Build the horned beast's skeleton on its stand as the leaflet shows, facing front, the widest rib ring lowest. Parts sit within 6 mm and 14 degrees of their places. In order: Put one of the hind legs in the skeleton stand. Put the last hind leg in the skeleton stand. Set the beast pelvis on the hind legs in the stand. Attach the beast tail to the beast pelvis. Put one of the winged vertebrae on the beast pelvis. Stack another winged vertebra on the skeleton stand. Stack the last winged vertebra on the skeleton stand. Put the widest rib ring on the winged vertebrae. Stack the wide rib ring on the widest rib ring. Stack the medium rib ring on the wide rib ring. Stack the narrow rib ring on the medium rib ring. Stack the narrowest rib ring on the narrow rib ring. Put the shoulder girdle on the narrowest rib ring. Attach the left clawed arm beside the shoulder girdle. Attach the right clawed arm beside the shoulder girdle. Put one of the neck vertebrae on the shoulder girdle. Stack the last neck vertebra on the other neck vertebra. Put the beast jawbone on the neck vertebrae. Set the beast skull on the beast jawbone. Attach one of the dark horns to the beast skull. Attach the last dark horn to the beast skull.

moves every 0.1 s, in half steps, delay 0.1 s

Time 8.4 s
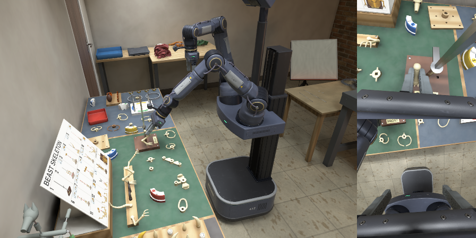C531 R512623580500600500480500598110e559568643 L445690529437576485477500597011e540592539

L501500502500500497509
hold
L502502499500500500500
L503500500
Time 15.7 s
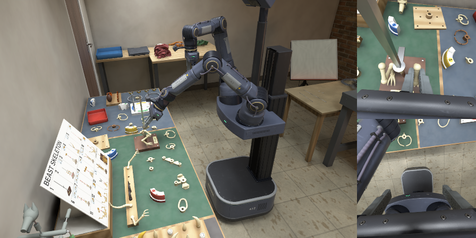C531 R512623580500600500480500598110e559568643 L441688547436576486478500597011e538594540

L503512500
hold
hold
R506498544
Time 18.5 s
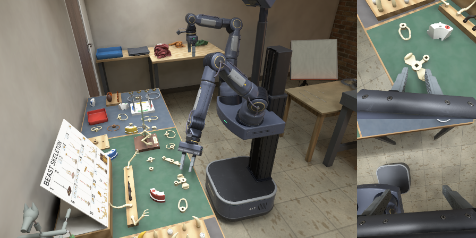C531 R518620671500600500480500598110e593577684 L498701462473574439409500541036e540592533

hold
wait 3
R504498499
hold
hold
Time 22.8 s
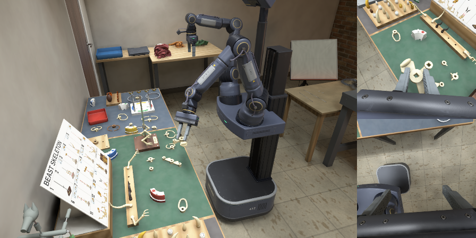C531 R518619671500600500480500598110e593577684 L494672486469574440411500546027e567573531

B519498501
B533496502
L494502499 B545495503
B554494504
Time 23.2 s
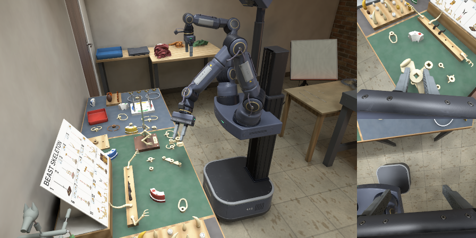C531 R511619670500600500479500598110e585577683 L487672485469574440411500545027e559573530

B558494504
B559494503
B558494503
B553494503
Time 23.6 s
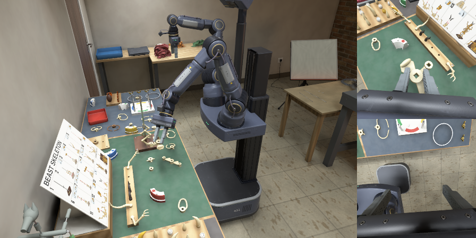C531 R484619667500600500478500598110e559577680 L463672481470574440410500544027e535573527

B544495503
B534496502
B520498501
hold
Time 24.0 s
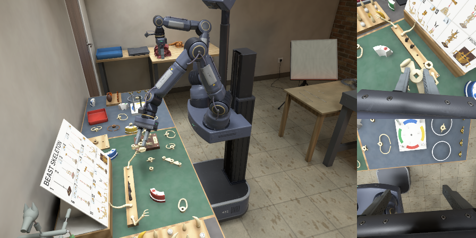C531 R463620664501600500477500597110e539578678 L443672478471574440410500544027e516573525

hold
hold
hold
hold
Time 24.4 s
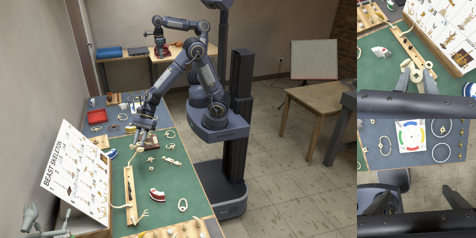C531 R462619664500600500477500597110e537578678 L443672478471574440410500544027e514573525

L500500500
hold
hold
hold
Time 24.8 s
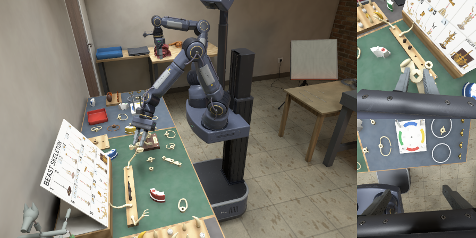C531 R461619664500600500477500597110e537577677 L442672478471574440410500544027e513573525

L500466520500502500500
L499432541
L498410554500502500500
L496402561500504500500
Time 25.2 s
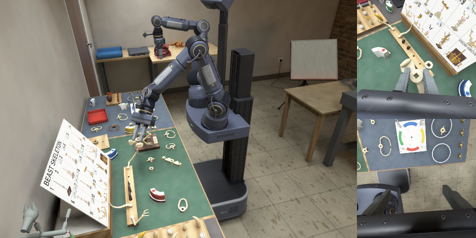C531 R461619663500600500477500597110e537577677 L442665482470574440410500545027e519571524

L494402568500504500500
L492406569499504498500
L488408577500504500500
L488416580500504500500
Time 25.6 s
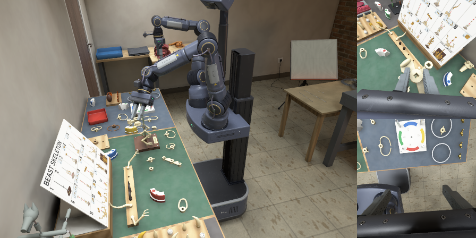C531 R462619664500600500477500597110e537577677 L440644497468574441412500547027e530568524

L488426590500504500500
L491442600500504500500
L504458608500504500500
L516474603500504500500
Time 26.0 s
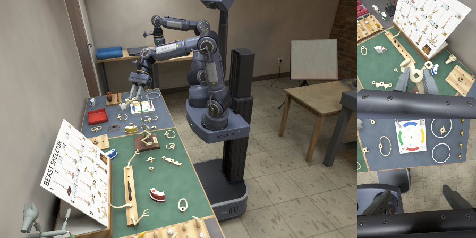C531 R462619664500600500477500597110e537577677 L437628517467575442413500550027e530567528

L518496579
L515518549
L509518521
hold
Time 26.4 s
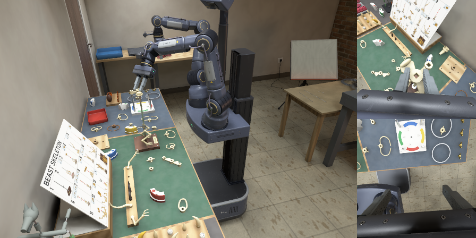C531 R462619664500600500477500597110e537577677 L440627535466574443414500552027e529567534

L503500498
hold
hold
L502498499
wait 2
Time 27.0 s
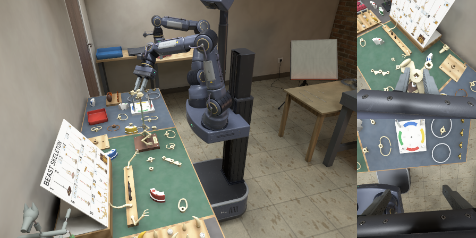C531 R462619664500600500477500597110e537577677 L441628536466575443414500552027e529567534

hold
L499502496499502498500
L498508494
L499516496
L503520498
L504512499
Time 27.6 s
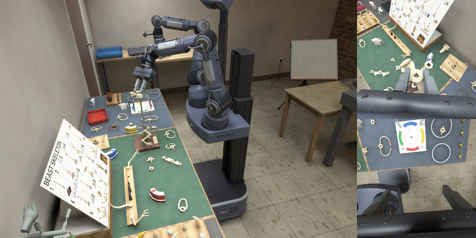C531 R461619664500600500477500597110e537577677 L440630535466575443415501552027e528567535

L503504498
L502502496
hold
L502504496
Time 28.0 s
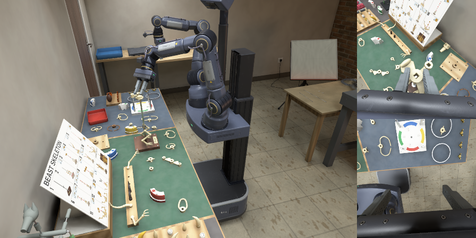C531 R462619664500600500477500597110e537577677 L440631535466575443415501553027e528567535

L502526496
L502552496
L502568496
L501576494
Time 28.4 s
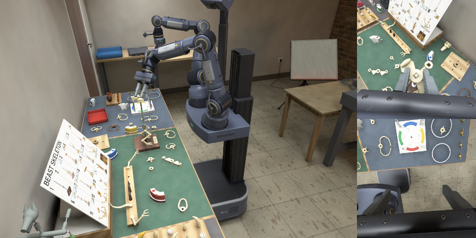C531 R462619664500600500477500597110e537577677 L440637535466575443415501553027e527568536

L501578494
L501576494
L499576496
L499578496
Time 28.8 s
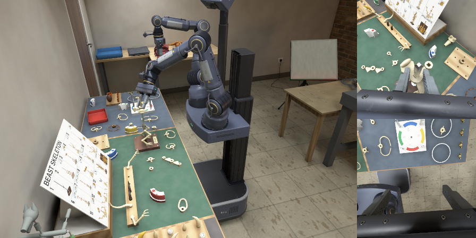C531 R462619664500600500477500597110e537577677 L440654535466575443415501553027e521569540

L499580496
L499578496
L499572496
L499558496
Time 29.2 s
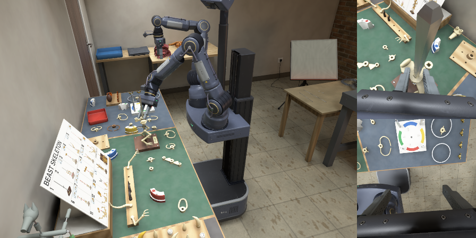C531 R462619664500600500477500597110e537577677 L440671535466575443415501553027e513573547

L499538496
L499514496
L499502496
hold
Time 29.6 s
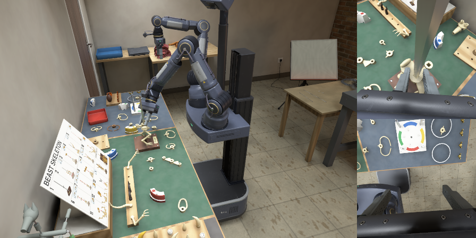C531 R462619664500600500477500597110e537577677 L440679535466575443415501552027e508576551

hold
L499502496500500500510
L499502496500500500509
hold
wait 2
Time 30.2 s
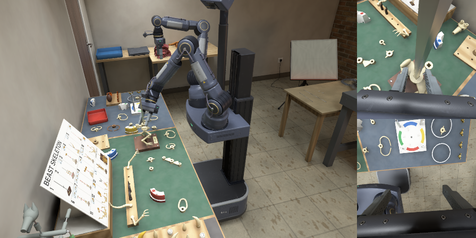C531 R462619664500600500477500597110e537577677 L440680535466575443415501552036e508576551

hold
L504494502
L509484511
L521468521502500499500
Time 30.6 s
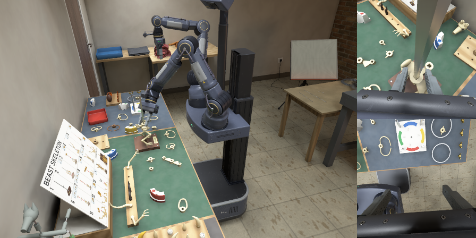C531 R461619664500600500477500597110e537577677 L440679535466575443415501552036e508576551

L541450531506502495500
L567456519516508488490
L593480490527516477500
L596502452533520467500
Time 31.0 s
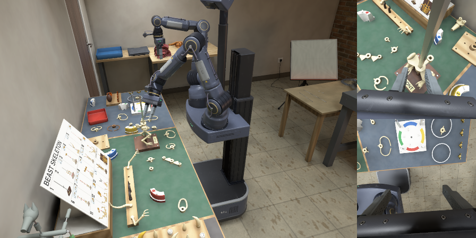C531 R461619664500600500477500597110e537577677 L448671541468579448416502555036e518571544

L579512422531524461500
L549518402523524465500
L522520390516520468500
L498522386509520473500
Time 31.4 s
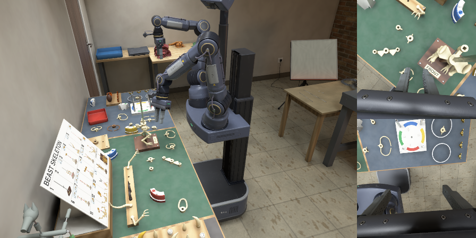C531 R462619663500600500477500597110e537577677 L465673525484594472429509570026e531568521

L481522383505520476500
L471520386500518480500
L463520385498516484500
L459520388497516487500
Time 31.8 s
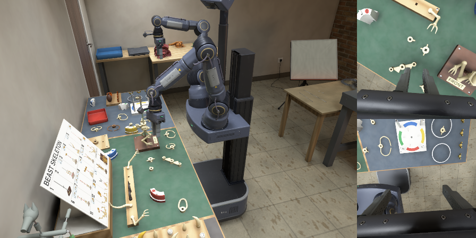C531 R462619664500600500477500597110e537577677 L461678500498597478441517579026e524572514

L458520389495516486500
L455520391493516488500
L452520388493516488500
L453518390494516489500
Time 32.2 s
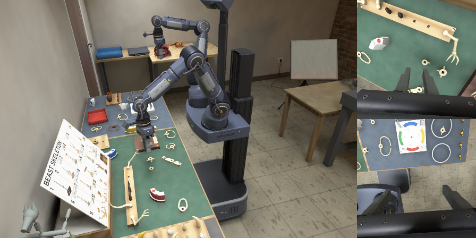C531 R461619663500600500477500597110e537577677 L451683475506597475453525585026e509580508

L453518390494516489500
L453520390491516489500
L452520388491516489500
L453520392491516489500
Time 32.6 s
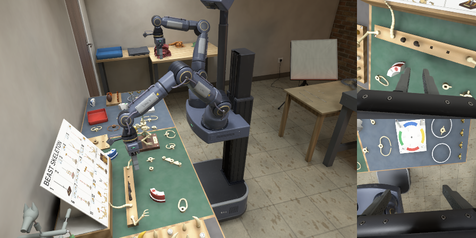C531 R462619663500600500477500597110e537578678 L441687450512595470466532588026e496595499

L457522397493516490500
L462526408494514492500
L476528433494510495500
L489526456495506496500
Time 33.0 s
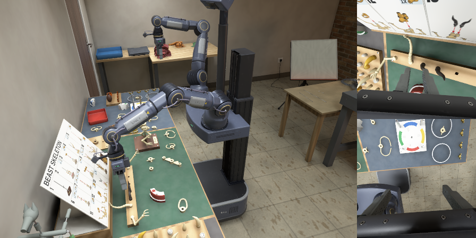C531 R461619663500600500477500597110e537578678 L432693428516592465479538590026e485617490

L495512481
L498502497498502501500
hold
hold
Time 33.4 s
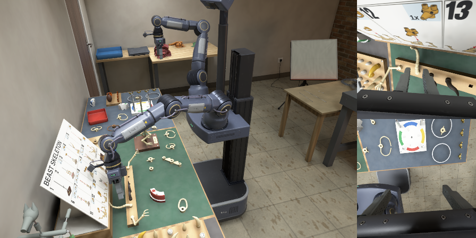C531 R462619663500600500477500597110e537578678 L430697422516591462482540590026e483626488

hold
hold
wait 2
L505520494
L509542486498498501500
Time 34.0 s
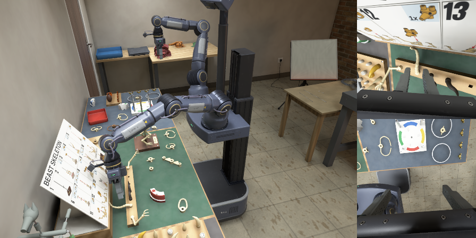C531 R462619663500600500477500597110e537578678 L430696422516591462482540590026e483626488

L511550481
L509542483
L507526490
L505512496500500500474
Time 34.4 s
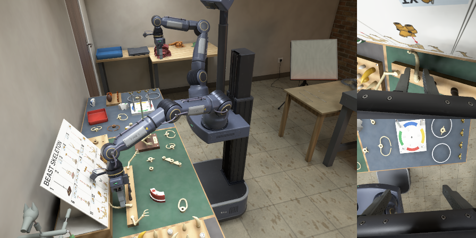C531 R462619663500600500477500597110e537578678 L431706418516591462481541589026e483632486

hold
hold
hold
hold
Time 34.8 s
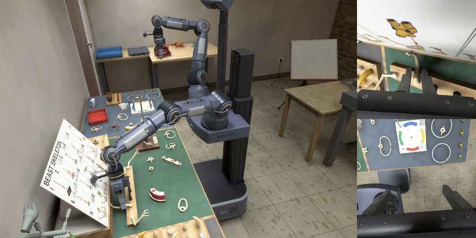C531 R462619663500600500477500597110e537578678 L432708418516591462481541589013e483633485

hold
L503496500
L503482500
L502460503
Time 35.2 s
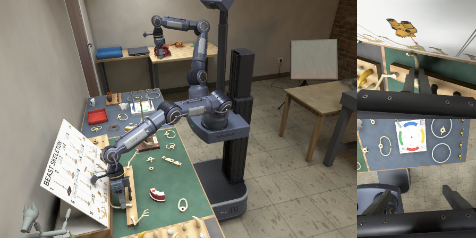C531 R462619663500600500477500597110e537578678 L432708418516591462481541589008e483633485

L502432519501500502500
L500416540504500502500
L501412567507500502500
L501418590508500504500
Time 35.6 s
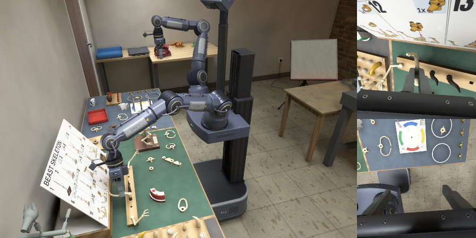C531 R462619663500600500477500597110e537578678 L431693423515592463481539590008e485622488

L499424601508500504500
L500432608510500503500
L499436614511498504500
L499442611508498504500
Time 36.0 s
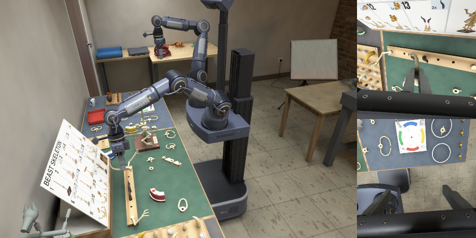C531 R462619663500600500477500597110e537578678 L431677446512594469480533592008e491601497

L497446615505500504500
L496452616
L495456615501500502500
L496460616501500502500
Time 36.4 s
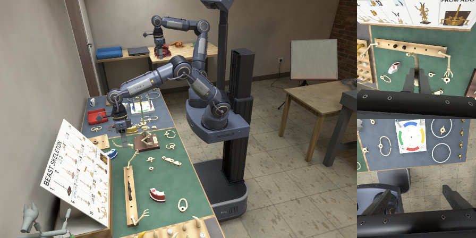C531 R462619664500600500477500597110e537578677 L430665472509596472479529593008e497589507

L495466619500500503500
L495470622497500502500
L494476618494500499500
L493482619493500498500
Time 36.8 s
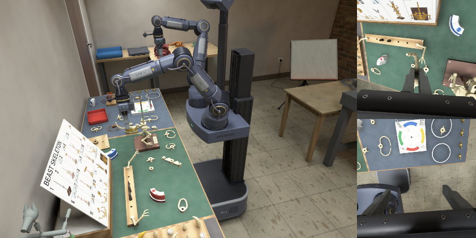C531 R462619664500600500477500597110e537578677 L429658498508595470478531593008e500582518

L491486623492502499500
L491494617490502500500
L493524603490500500500
L495556582492500499500
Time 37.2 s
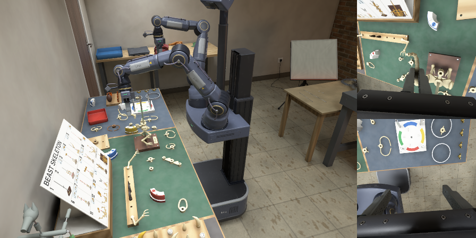C531 R462619664500600500477500597110e537577677 L427657524508593463479538590008e497582531

L498568547496500498500
L499564518
L501538502
L503512498
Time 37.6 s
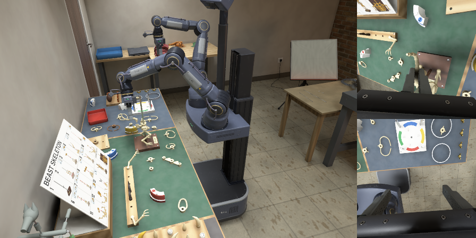C531 R461619664500600500477500597110e537577677 L426670533510591460480541589008e491587539

hold
hold
L502498499
hold
hold
L503498498
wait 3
L500504497500504503500
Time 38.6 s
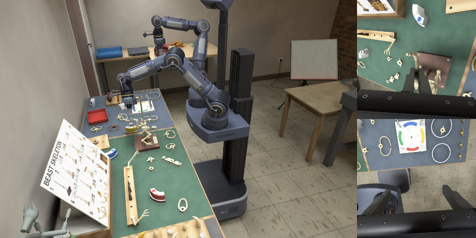C531 R461619664500600500477500597110e537578678 L426671533509591461480540589008e491587539

L498510497498508504500
L499514498
L502516499
L502518496500498500500
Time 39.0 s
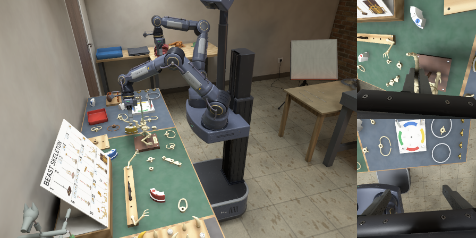C531 R462619664500600500477500597110e537578677 L425673533506591460482541589008e491587539

L501518494501494502500
L502510496
L502504496
hold
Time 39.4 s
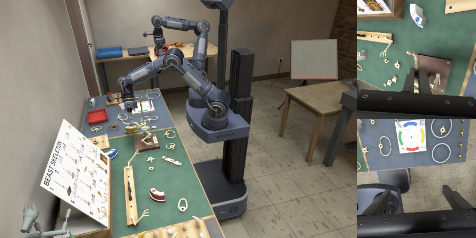C531 R462619664500600500477500597110e537577677 L425676533507591460480540589008e490588539

hold
L502504499498500501510
hold
hold
hold
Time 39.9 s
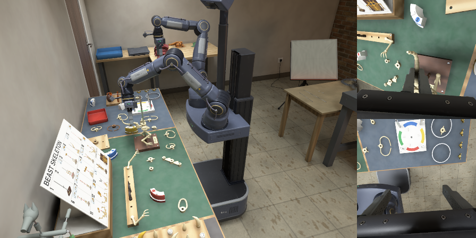C531 R461619664500600500477500597110e537577677 L425676533507591460480541589008e490588539

hold
L503500498
R503512480500506503460 L503490500
R498538448499520511460 L500478507
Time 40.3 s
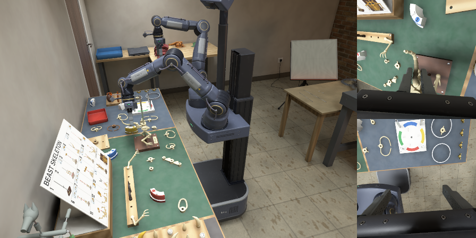C531 R461620663500600500478500598110e537578677 L425677533507591460480541589018e490588539

R493562422498530517460 L502458509506500501500
R492574408497534520500 L505434506512500503500
R493578402499536521460 L510412493522500503500
R493578402500538523460 L514398479532502506500
